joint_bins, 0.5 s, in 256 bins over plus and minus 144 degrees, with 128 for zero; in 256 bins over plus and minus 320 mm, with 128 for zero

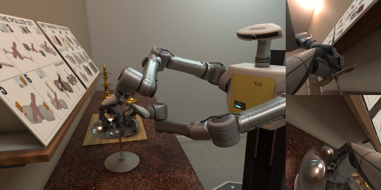R joints 106 37 -100 76 82 -96 101, 765 -189 213, -18 -15 -97, 65 -76 0, 39, tips 14 23 134, 26 78 136, 6 78 135, -11 44 71. L joints 78 -1 -82 66 -21 -93 113, 741 -203 208, 89 2 -46, -44 -23 -87, 0, tips 19 -50 133, 27 -58 137, 6 -51 133, -11 -45 67. Torso joints 579. Base. Camera 1027 575 558, -46 -85 -27, -87 49 -5

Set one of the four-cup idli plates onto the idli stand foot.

128 128 128 128 128 128 128 74 128 130 128 128 126 128 128 126 128 128 128 128 128 128 128 128 128 128 128 1 128 126 127 128 129 128 128 129 128 128 128 127 128 128 128 128
